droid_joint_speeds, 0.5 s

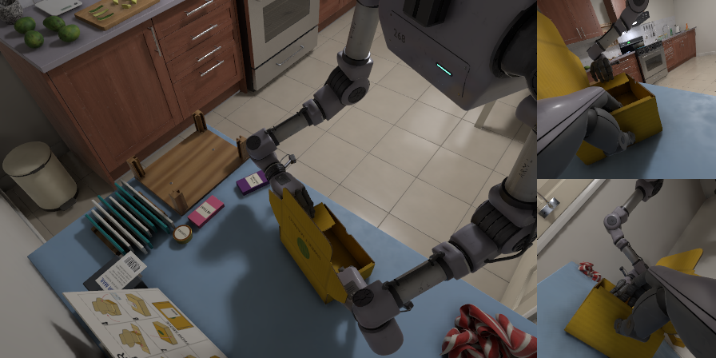R joints -5 7 75 86 -95 -111, 262 -82 78, -8 69 -72, -9 72 69, 30, tips 15 25 124, 23 70 125, 5 70 125, -13 70 122, -33 71 109. L joints -10 5 86 60 -90 -87, 231 139 33, -28 -30 -91, -13 95 -27, 4, tips 15 -38 123, 21 -58 125, 5 -57 124, -12 -56 122, -31 -61 109. Torso joints 736. Base. Camera 545 431 963, -21 -60 -78, -92 40 -6

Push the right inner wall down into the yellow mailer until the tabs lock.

[-0.05, -0.06, 0.13, -0.19, 0.06, 0.07, 0.69, 0.000, -0.003, -0.001, 0.000, -0.001, 0.002, 0.000, 0.001, 0.002, 0.000, 0.000, 0.000, 0.000, 0.000, 0.000, 0.00, 0.00, 0.00, 0.00, 0.00, 0.00, 1.00, 0.000, 0.000, 0.000, 0.000, 0.000, 0.000, 0.000, 0.000, 0.000, 0.000, 0.004, -0.002, -0.003, 0.002, 0.000, 0.000, 0.000, 0.000, 0.000]
